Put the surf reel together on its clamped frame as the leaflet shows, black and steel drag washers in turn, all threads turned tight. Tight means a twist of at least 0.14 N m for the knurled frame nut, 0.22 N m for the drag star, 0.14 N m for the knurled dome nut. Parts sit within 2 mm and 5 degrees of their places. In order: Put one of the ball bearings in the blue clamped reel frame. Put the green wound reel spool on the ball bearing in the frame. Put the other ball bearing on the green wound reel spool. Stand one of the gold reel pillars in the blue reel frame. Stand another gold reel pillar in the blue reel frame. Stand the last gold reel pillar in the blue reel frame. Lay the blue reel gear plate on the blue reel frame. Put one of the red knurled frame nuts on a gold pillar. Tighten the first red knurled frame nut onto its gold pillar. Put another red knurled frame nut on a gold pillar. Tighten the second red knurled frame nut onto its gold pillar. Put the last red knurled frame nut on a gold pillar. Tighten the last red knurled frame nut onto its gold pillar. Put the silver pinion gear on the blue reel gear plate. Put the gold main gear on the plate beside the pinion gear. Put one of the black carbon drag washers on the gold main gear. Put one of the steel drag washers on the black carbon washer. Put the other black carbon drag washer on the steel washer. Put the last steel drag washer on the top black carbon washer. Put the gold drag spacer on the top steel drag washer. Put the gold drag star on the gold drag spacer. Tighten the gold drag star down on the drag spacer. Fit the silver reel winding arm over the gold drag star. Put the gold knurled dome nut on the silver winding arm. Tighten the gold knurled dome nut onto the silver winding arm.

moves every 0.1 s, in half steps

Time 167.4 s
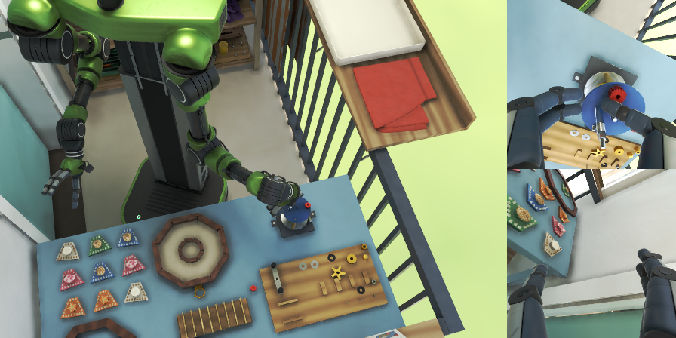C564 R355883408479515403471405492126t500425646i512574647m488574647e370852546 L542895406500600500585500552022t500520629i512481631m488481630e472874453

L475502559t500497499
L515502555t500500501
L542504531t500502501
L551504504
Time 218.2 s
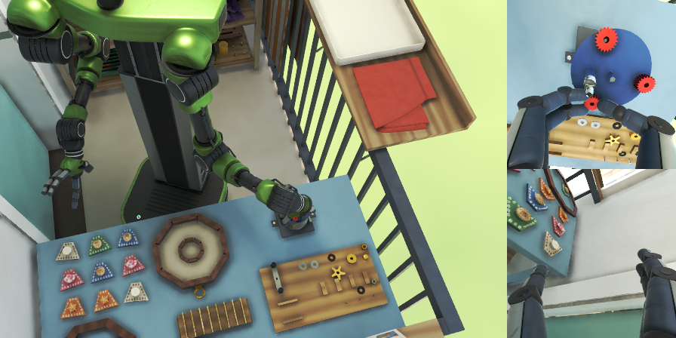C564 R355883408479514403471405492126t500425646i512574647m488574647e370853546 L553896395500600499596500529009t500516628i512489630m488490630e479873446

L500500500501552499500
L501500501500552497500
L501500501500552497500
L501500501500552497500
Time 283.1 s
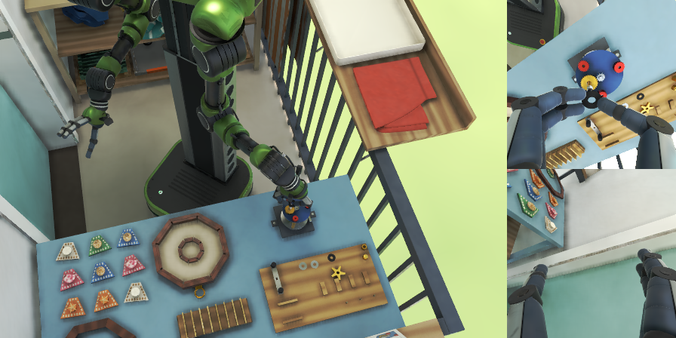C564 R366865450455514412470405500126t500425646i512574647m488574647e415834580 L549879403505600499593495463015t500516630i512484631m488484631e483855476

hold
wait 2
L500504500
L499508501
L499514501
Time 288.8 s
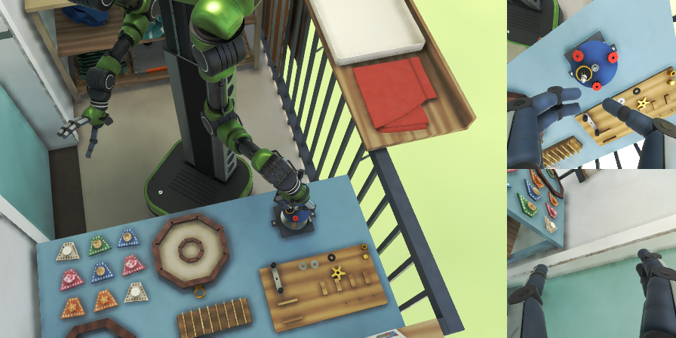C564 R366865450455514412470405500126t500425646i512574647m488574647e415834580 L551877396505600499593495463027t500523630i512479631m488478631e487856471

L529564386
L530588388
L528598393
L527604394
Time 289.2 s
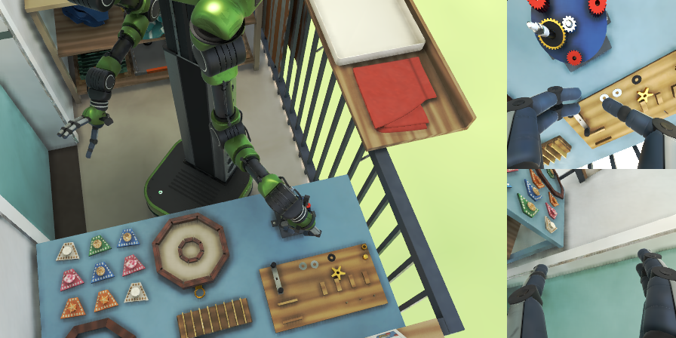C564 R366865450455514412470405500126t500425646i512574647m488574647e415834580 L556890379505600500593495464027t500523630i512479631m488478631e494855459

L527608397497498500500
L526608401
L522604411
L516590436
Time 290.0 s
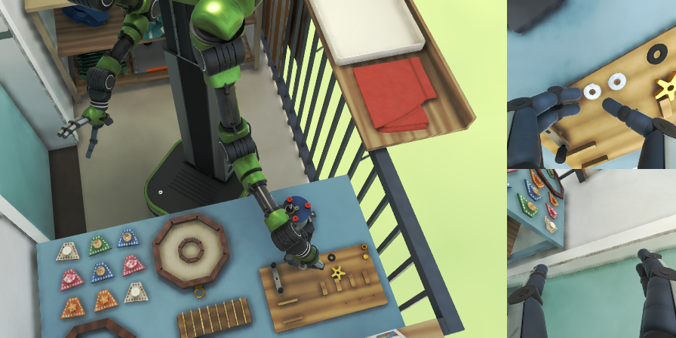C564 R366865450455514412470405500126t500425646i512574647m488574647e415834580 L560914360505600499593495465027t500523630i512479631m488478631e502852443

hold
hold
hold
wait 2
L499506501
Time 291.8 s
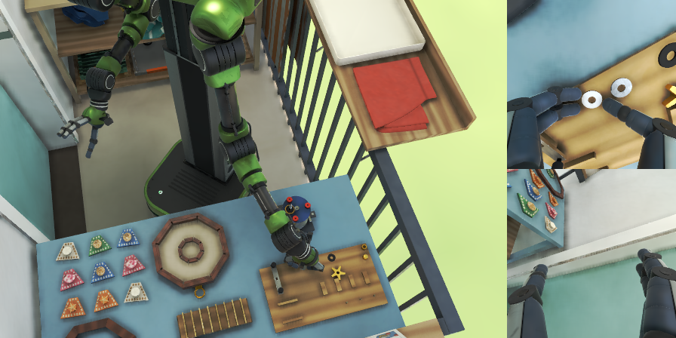C564 R366865450455514412470405500126t500425646i512574647m488574647e415834580 L561919360505600497593495465027t500523630i512479631m488479631e502852443

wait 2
Li500499500
Lt500498500i500501500m500502500
Lt500495500i500505500m500505500
Lt500495500
Lt500495500i500505500m500505500
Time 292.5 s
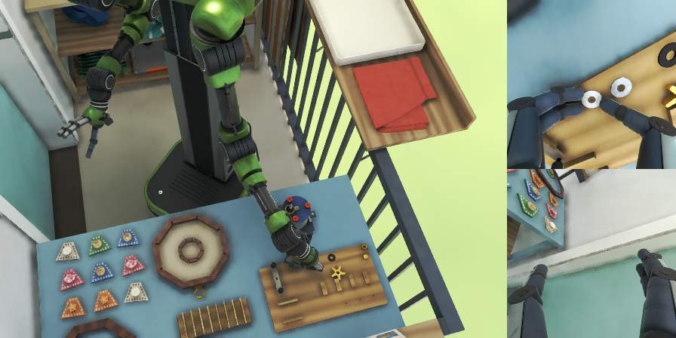C564 R366865450455514412470405500126t500425646i512574647m488574647e415834580 L561919360505600497593494465019t500518630i512482631m488482631e502852443

Lt500495500i500505500m500505500
Lt500495500i500505500m500505500
Lt500495500i500501500m500501500
Lt500498499i500502499m500502499
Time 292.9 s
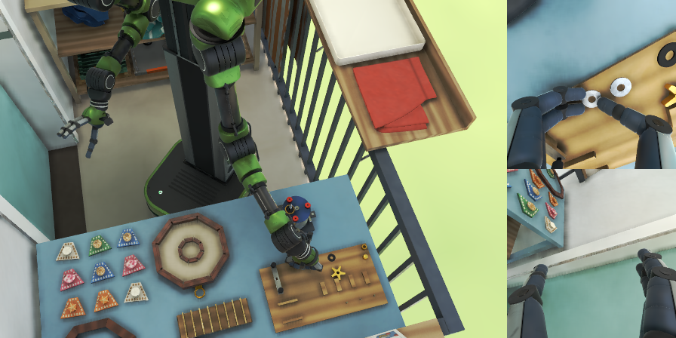C564 R366865450455514412470405500126t500425646i512574647m488574647e415834580 L561919360505600497593494465015t500516631i512484632m488484632e502852443

Lt500496497i500503498m500503498
hold
hold
hold
L499480501
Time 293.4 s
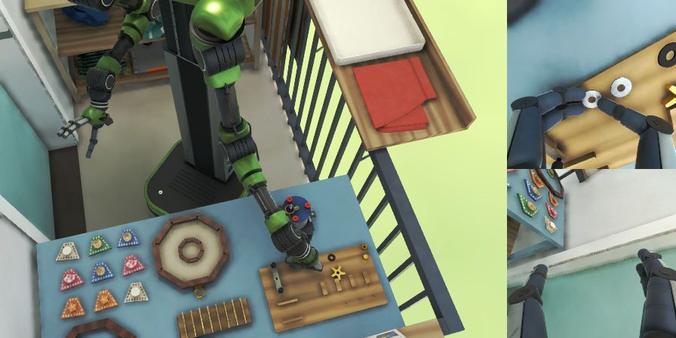C564 R366865450455514412470405500126t500425646i512574647m488574647e415834580 L561919360505600497593494465015t500516630i512484631m488484631e502852443

L499456504
L495424520500496500500
L489402541500492500500
L481394567500490500500
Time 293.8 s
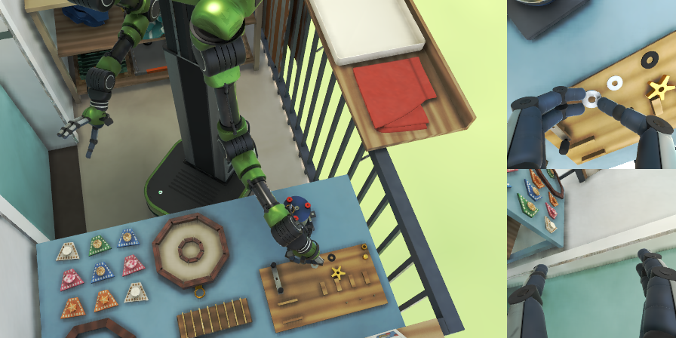C564 R366865450455514412470405500126t500425646i512574647m488574647e415834580 L560907363505600497594494467015t500516630i512484631m488484631e501853446

L474394590501488501500
L469400607501486501500
L466406616501486501500
L465410620503486500500
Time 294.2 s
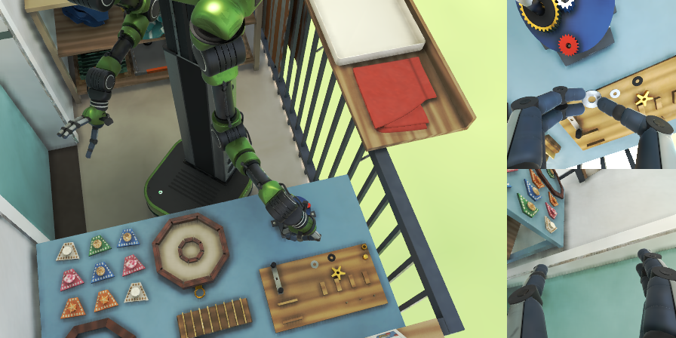C564 R366865450455514412470405500126t500425646i512574647m488574647e415834580 L555891380505600497596494474015t500516630i512484631m488484631e495855457

L465412623503486500500
L467418622503486500500
L468430614501486501500
L474462587
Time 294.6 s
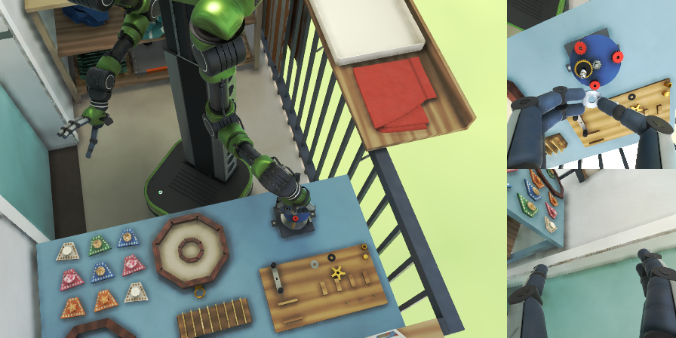C564 R366865450455514412470405500126t500425646i512574647m488574647e415834580 L550879398505600498598494481015t500516630i512484631m488484631e488856469

L484494556
L491514530
L496516513501498499500
hold
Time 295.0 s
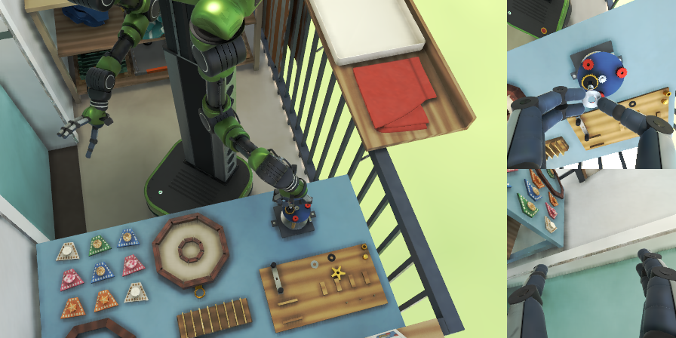C564 R366865450455514412470405500126t500425646i512574647m488574647e415834580 L549879403505600499598494483015t500516630i512484631m488484631e485856474

hold
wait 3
L500504500
L500510500
L500514500
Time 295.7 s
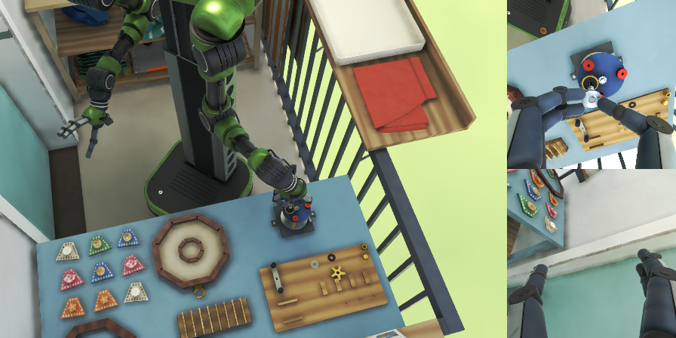C564 R366865450455514412470405500126t500425646i512574647m488574647e415834580 L549880403506600499598494483015t500516630i512484631m488484631e484855475

L500516500
L500518500
L500518500
L500518500
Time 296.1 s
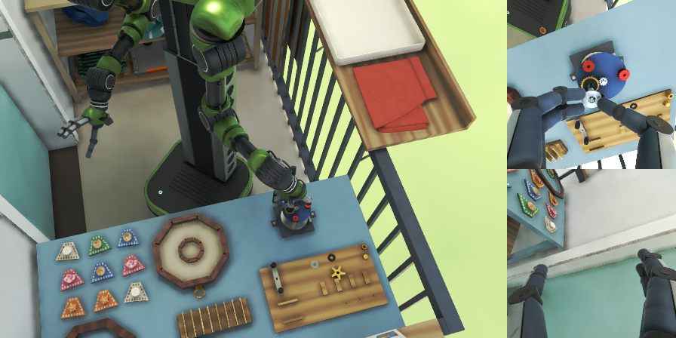C564 R366865450455514412470405500126t500425646i512574647m488574647e415834580 L549882403506600499598494483015t500516630i512484631m488484631e484855476

L500518500
L500518500
L500518500
L500518500
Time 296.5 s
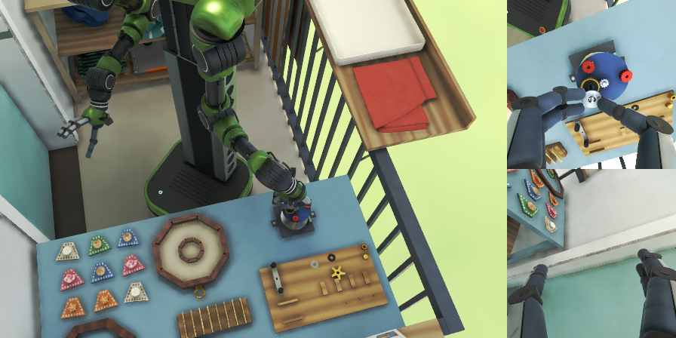C564 R366865450455514412470405500126t500425646i512574647m488574647e415834580 L549885403506600499598494483015t500516630i512484631m488484631e483855476

L500518500
L500518500
L500518500
L499518501
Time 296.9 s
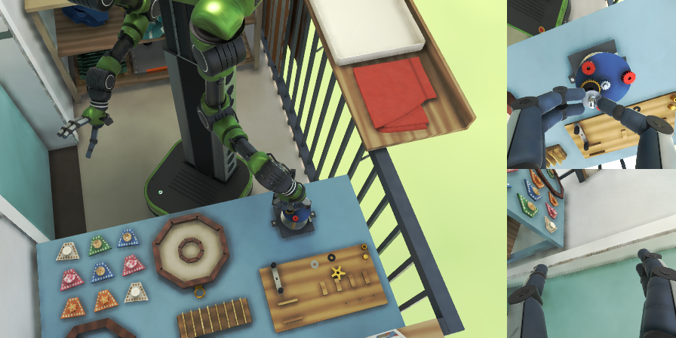C564 R366865450455514412470405500126t500425646i512574647m488574647e415834580 L549887403506600499598494483015t500516630i512484631m488484631e483855477

L499518501
L500518500
L500516500
L500516500
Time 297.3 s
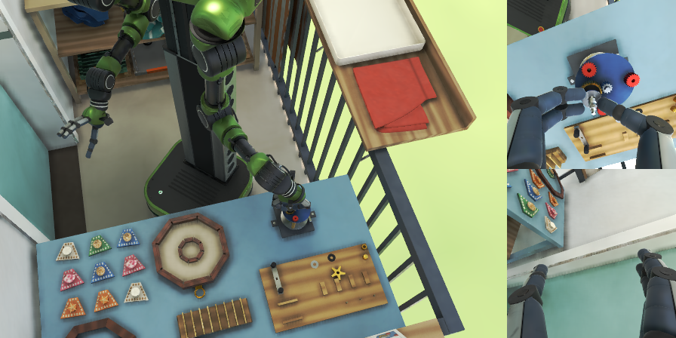C564 R366865450455514412470405500126t500425646i512574647m488574647e415834580 L549890403506600499598494483015t500516630i512484631m488484631e483855477

L500516500
L500518500
L500516500
L500512500
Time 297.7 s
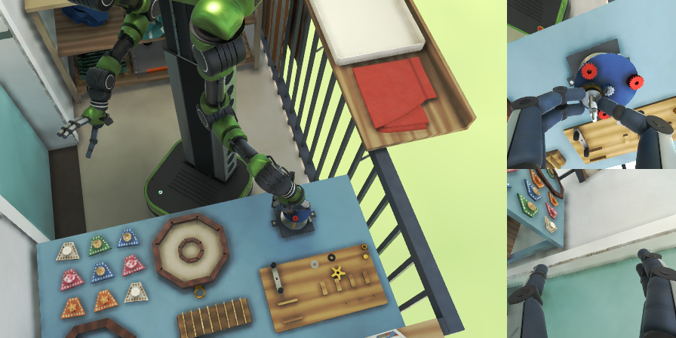C564 R366865450455514412470405500126t500425646i512574647m488574647e415834580 L549892403506600499598494483015t500516630i512484631m488484631e482855478

hold
hold
hold
L500502500501500501500t500497499i500502499m500502499
Lt500499500i500501500m500501500
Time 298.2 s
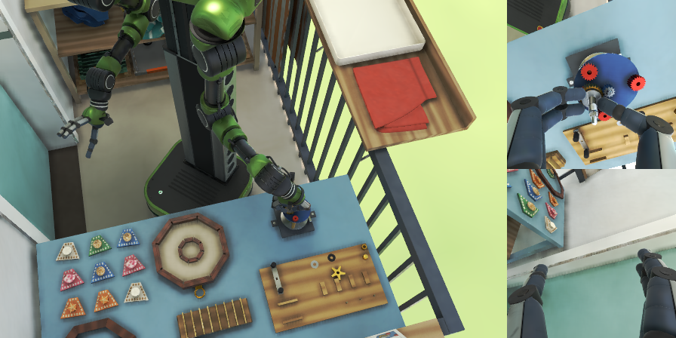C564 R366865450455514412470405500126t500425646i512574647m488574647e415834580 L549893403506600499598494483015t500516630i512484631m488484631e482855478

Lt500501500i500499500m500499500
Lt500503500i500497500m500497500
Lt500504500i500496500m500496500
Li500498500m500497500
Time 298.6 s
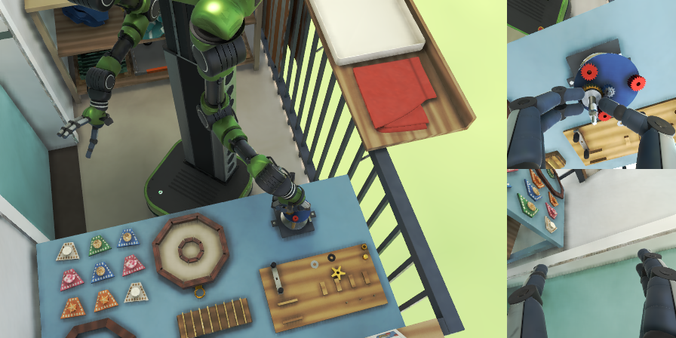C564 R366865450455514412470405500126t500425646i512574647m488574647e415834580 L549893403505600500598495483019t500518630i512482631m488482631e483855477

Lm500499500
Lt500500499
hold
Lm500501499
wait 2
L501476501t500503500i500497499m500497500
L503448500
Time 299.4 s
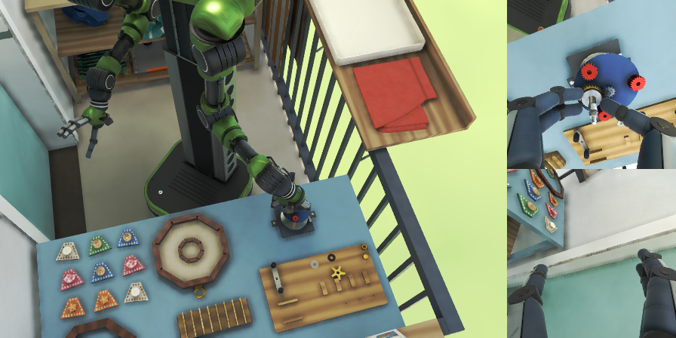C564 R366865450455514412470405500126t500425646i512574647m488574647e415834580 L549892403505600500598495483022t500520629i512481631m488481631e483855477

L510418493
L520408481i500499500
L545434457500498500500
L568472435
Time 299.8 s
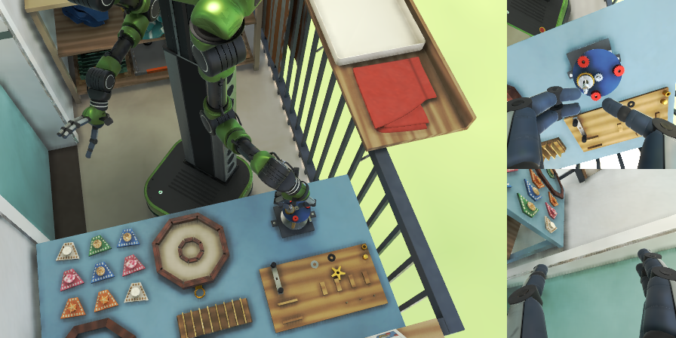C564 R366865450455514412470405500126t500425646i512574647m488574647e415834580 L552879401506600499598494483027t500522629i512479630m488479631e487856471

L586512419
L594536413
L596548411
L594552413499498499500
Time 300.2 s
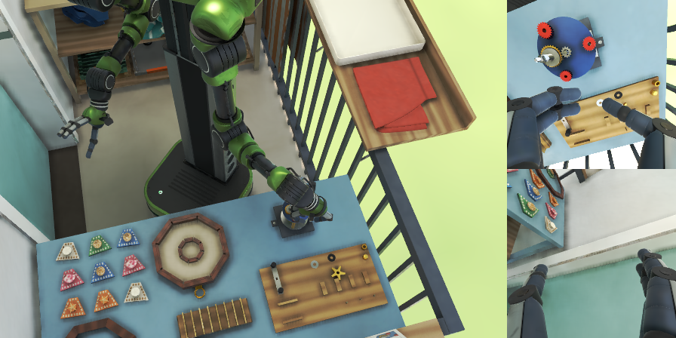C564 R366865450455514412470405500126t500425646i512574647m488574647e415834580 L565883387505600500599495484027t500522629i512479630m488479631e497855457

L593554411
L591560413
L585574420
L572590433499498499500
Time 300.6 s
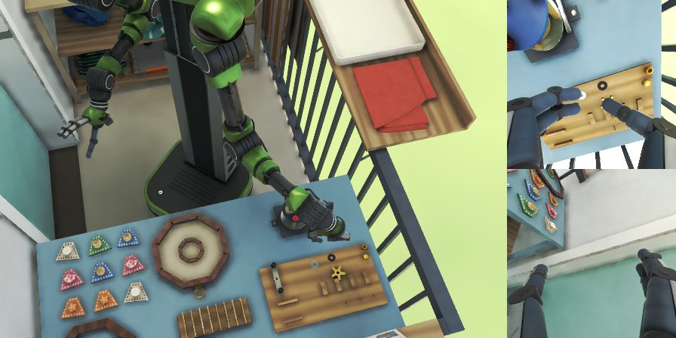C564 R366865450455514412470405500126t500425646i512574647m488574647e416834580 L580892374505600500599495484027t500522629i512479630m488479631e508851444

L548606454
L526612475
L510600490
L503578497
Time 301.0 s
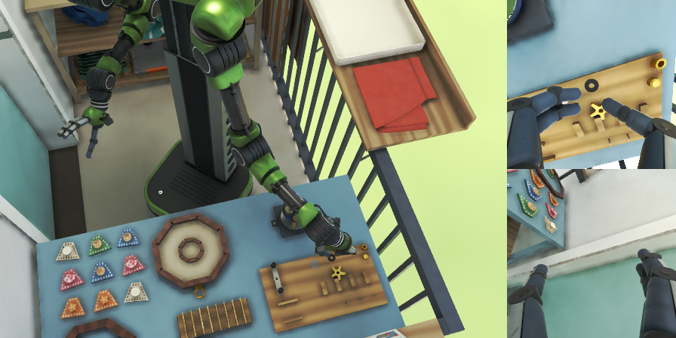C564 R366865450455514412470405500126t500425646i512574647m488574647e415834580 L586908368505600500599495485027t500522629i512479630m488479631e513848438

L500550500
L499530501
hold
hold
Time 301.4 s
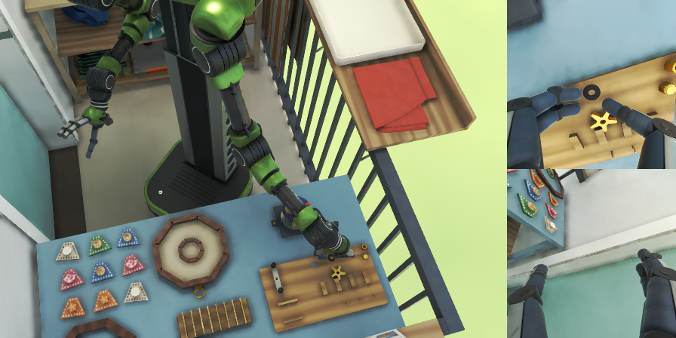C564 R366865450455514412470405500126t500425646i512574647m488574647e415834580 L586914368505600499599495485027t500522629i512479630m488479631e513848437

hold
hold
hold
L500504500
L500508500
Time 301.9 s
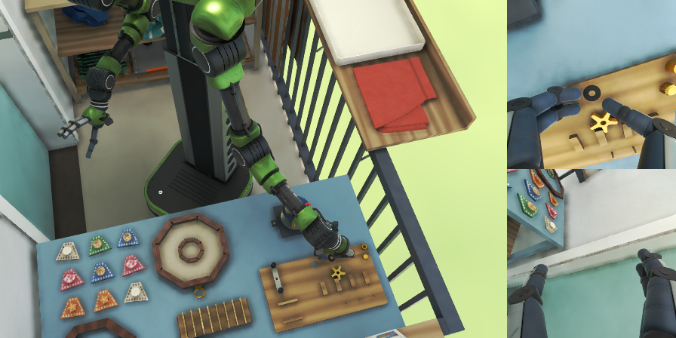C564 R366865450455514412470405500126t500425646i512574647m488574647e415834580 L586915368506600499599494485027t500522629i512479630m488479631e513848438

L500514500
L500516500499500501500
L500518500
L500516500
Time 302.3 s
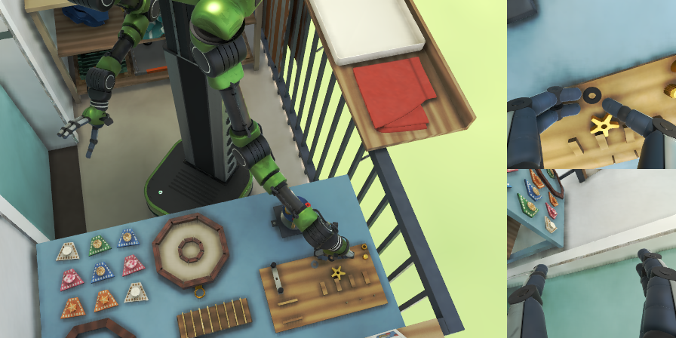C564 R366865450455514412470405500126t500425646i512574647m488574647e415834580 L587917368505600499599495485027t500522629i512479630m488479631e513848437

L501516501
L501516501
L501518501
L500516500
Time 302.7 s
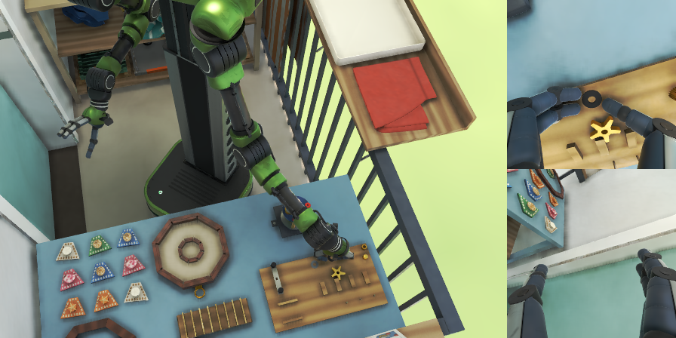C564 R366865450455514412470405500126t500425646i512574647m488574647e415834580 L587919368505600499599495485027t500522629i512479630m488479631e514847437

hold
L499500501
hold
hold
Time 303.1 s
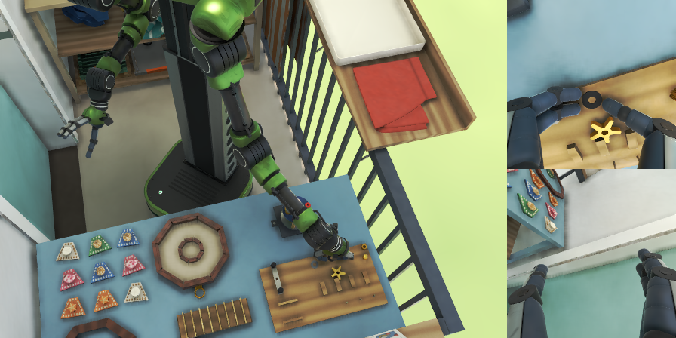C564 R366865450455514412470405500126t500425646i512574647m488574647e415834580 L587919368505600499599495485027t500523629i512479630m488479630e514847437

hold
hold
L500502500
hold
L500506500501502499500
